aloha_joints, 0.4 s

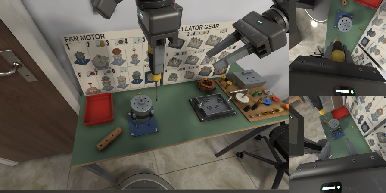R joints 130 59 -99 120 -49 44 91, 424 -197 317, 0 71 -71, 100 -1 0, 46. L joints 144 2 -98 101 -64 50 122, 377 -29 334, 1 -8 -100, 97 22 -1, 29. Torso joints 618. Base. Head 0 50. Camera 125 -2 510, 64 0 -77, 0 -100 0
[2.521, 0.041, -1.711, 1.755, -1.122, 0.878, 2.124, 0.26, 2.263, 1.030, -1.724, 2.093, -0.854, 0.767, 1.584, 0.42, 0.618, 0.000, 0.000, 0.000, -0.001, 0.873]

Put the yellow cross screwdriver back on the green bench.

[2.410, 0.275, -1.708, 1.932, -0.852, 0.653, 1.446, 0.00, 2.260, 0.980, -1.699, 2.098, -0.823, 0.742, 1.653, 0.42, 0.617, 0.000, 0.000, 0.000, -0.001, 0.873]
